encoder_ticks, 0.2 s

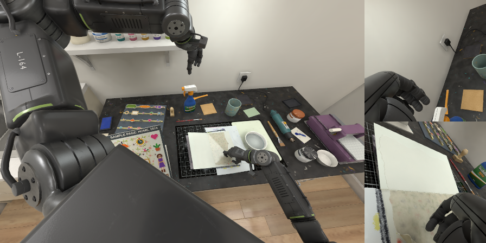R joints 23 28 -46 87 67 -59 -51, 442 -69 22, -2 4 -100, 18 98 3, 15, tips 14 20 90, 14 59 91, 5 36 63, -8 34 56, -18 33 50. L joints 135 57 -123 116 82 -65 59, 517 233 433, 0 0 -100, -100 0 0, 49, tips 13 -9 105, 18 -71 106, 3 -70 105, -10 -71 102, -23 -73 92. Torso joints 795. Base. Head 31 54. Camera 116 39 694, 49 30 -81, 52 -85 0
2315,2368,1520,3033,2807,1379,1464,15,14,20,90,14,59,91,5,36,63,-8,34,56,-18,33,50,3590,2696,647,3365,2987,1312,2721,49,13,-9,105,18,-71,106,3,-70,105,-10,-71,102,-23,-73,92,795,0,0,2048,2406,2667

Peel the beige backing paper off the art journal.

2313,2363,1519,3020,2808,1385,1454,15,15,20,90,14,59,91,5,36,63,-8,34,56,-17,33,50,3590,2696,647,3365,2987,1312,2721,50,13,-8,105,18,-71,106,3,-70,105,-10,-71,102,-23,-73,92,795,0,0,2048,2405,2667
